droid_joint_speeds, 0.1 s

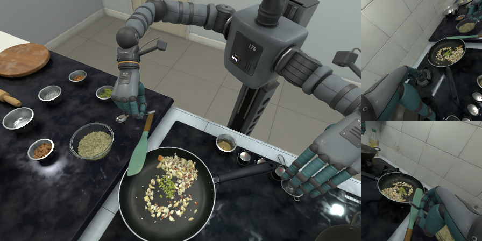R joints 101 31 -90 77 112 -46 3, 547 15 146, -3 36 -93, 71 66 24, 0, tips 19 36 106, 21 53 109, 6 45 63, -11 43 56, -22 42 51. L joints 119 86 -67 103 93 -105 17, 350 385 246, 0 0 -100, -100 0 0, 96, tips 15 12 123, 21 -106 124, 4 -106 125, -13 -107 122, -28 -104 102. Torso joints 674. Camera 676 376 628, -36 -47 -80, -82 57 3

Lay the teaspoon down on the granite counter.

[-0.18, 0.46, -0.02, 0.28, -0.28, 0.01, -0.50, 1.00, 0.000, 0.000, 0.000, 0.000, 0.000, 0.000, 0.000, 0.000, 0.000, 0.000, 0.000, 0.000, 0.000, 0.000, 0.000, 0.00, 0.00, 0.00, 0.00, 0.00, 0.00, 0.00, 0.00, 0.000, 0.000, 0.000, 0.000, 0.000, 0.000, 0.000, 0.000, 0.000, 0.000, 0.000, 0.000, 0.000, 0.000, 0.000, 0.000]
